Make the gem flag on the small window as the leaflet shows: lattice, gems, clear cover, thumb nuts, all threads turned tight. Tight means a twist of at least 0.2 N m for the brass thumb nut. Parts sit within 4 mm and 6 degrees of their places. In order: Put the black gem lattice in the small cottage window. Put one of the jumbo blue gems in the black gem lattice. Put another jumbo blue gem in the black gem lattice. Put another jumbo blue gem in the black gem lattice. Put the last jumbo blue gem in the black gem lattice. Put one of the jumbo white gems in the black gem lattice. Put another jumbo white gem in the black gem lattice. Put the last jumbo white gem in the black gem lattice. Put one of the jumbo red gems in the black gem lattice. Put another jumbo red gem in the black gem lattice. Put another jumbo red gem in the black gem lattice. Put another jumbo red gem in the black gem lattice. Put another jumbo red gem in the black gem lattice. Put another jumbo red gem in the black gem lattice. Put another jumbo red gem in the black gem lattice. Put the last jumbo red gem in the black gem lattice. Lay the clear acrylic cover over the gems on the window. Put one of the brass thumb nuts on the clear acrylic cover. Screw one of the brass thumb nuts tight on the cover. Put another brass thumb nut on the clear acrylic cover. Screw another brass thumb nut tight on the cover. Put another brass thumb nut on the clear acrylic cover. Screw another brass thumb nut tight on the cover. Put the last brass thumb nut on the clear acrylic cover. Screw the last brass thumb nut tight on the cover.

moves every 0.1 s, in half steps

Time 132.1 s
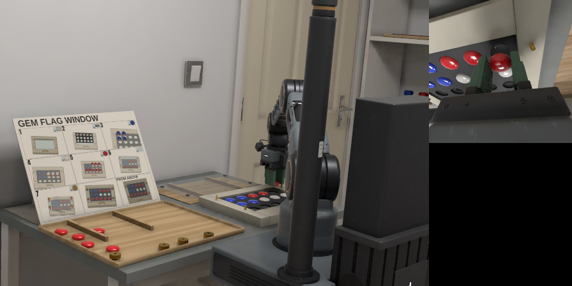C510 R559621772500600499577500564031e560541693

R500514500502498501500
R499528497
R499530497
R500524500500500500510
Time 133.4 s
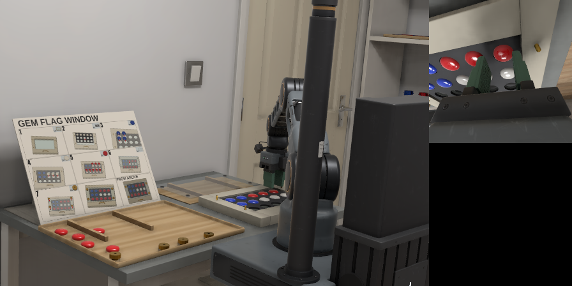C510 R558621770500600500576500565036e559538692

R445466427
R429486408
R422498400
R422500398500500500506
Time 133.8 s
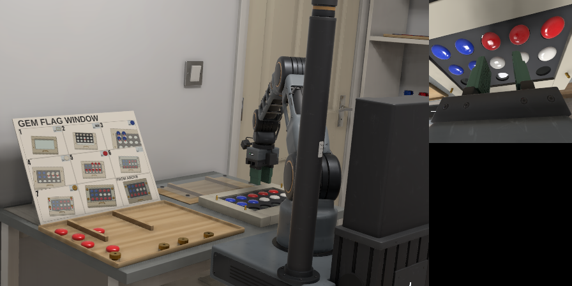C510 R544617752500600501576500565036e554524679

R423500396
R422500398
R420500396
R420500396
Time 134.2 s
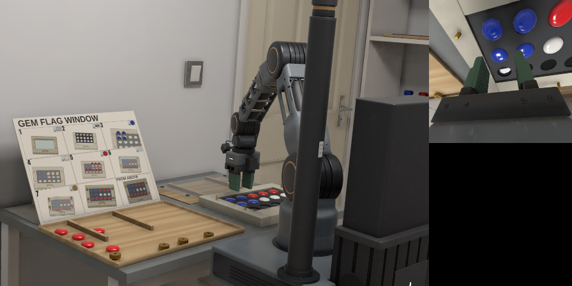C510 R527617730500600501576499565042e547515666

R421500395
R422500398
R422500398
R422500398
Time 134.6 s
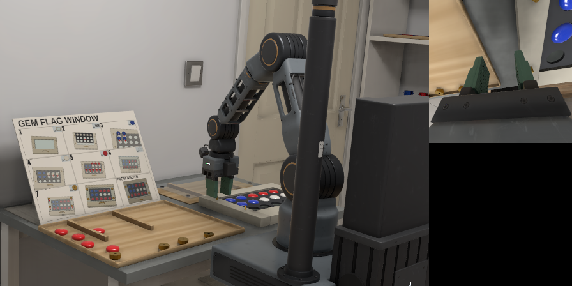C510 R510617708500600501576499565042e543510655

R422500398
R420500399
R419500398
R422500398
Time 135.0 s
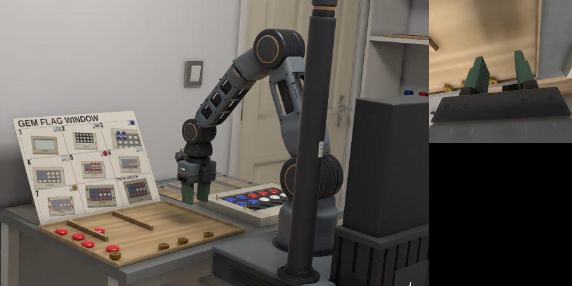C510 R492617686500600501576499565042e538508646

R420500399
R419500398
R418502395
R420502396
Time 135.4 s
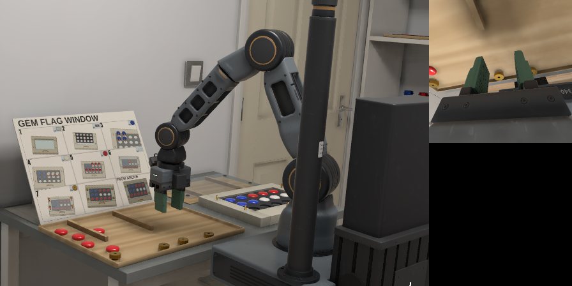C510 R475617664500600501576499565042e531509638

R420500399
R419500398
R422506400
R425512407
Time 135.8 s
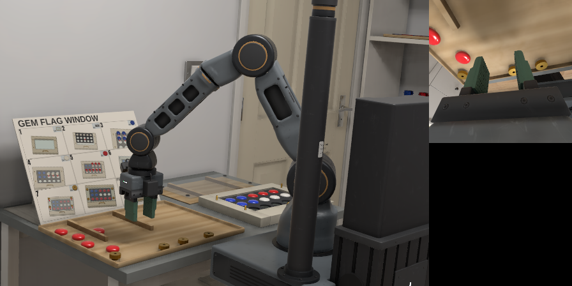C510 R459617643500600501576499565042e522512632

R436526419
R448538434
R464538457
R477530473
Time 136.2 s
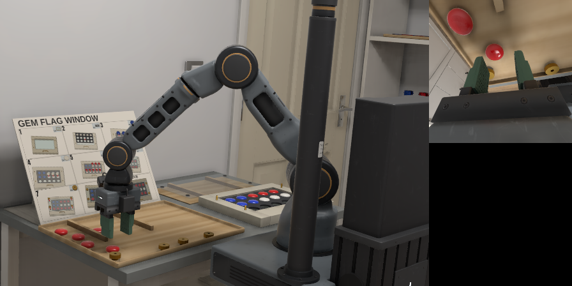C510 R448624629500600501576500565042e512519626

R487516487
hold
hold
hold
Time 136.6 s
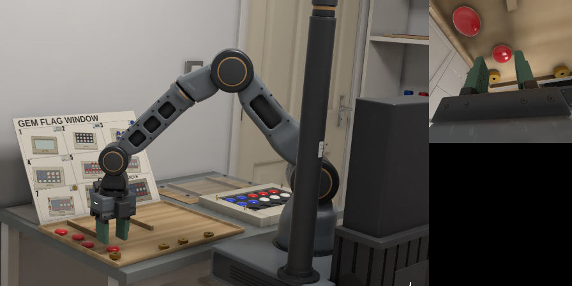C510 R446626627500600500576500565042e510521626

R502514501
R503526502
R503528502498500499500
R502522501
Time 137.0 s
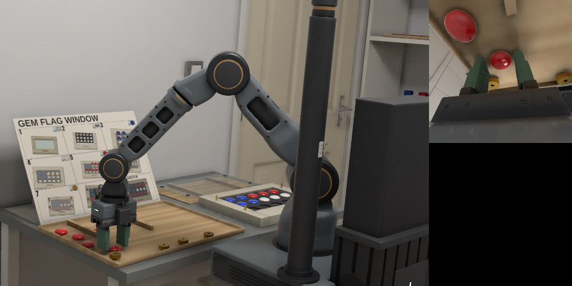C510 R446631628500600500576500565042e508522626

R500514500
hold
hold
R502498501500502500484
hold
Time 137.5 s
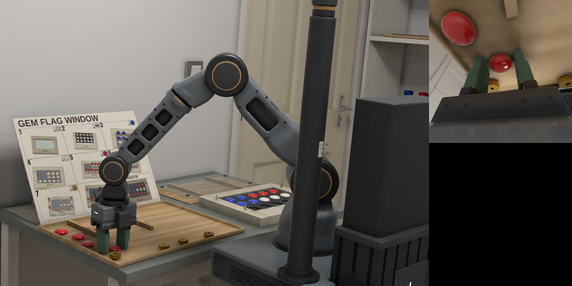C510 R446632628500600500576500565042e507523626

R500500500
hold
hold
hold
